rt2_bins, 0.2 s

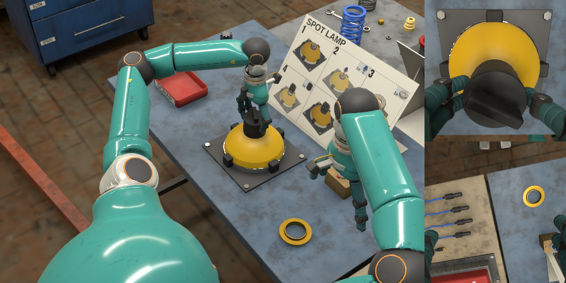R 439 -21 320, 0 0 -100, 0 100 0, 126, tips 0 -75 146, 12 74 147, -12 74 147. L 496 424 130, 1 -1 -100, 9 -100 1, 57, tips 0 38 145, 12 -36 146, -12 -37 147. Base. Camera -66 -562 1193, 28 65 -71, 90 -43 -3

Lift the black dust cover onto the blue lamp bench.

0 128 128 128 128 128 128 0 128 128 128 128 128 128 128 128 128 128 128 128 128 128 149 172 128 122 126 128 133 126 128 133 126 128 128 128
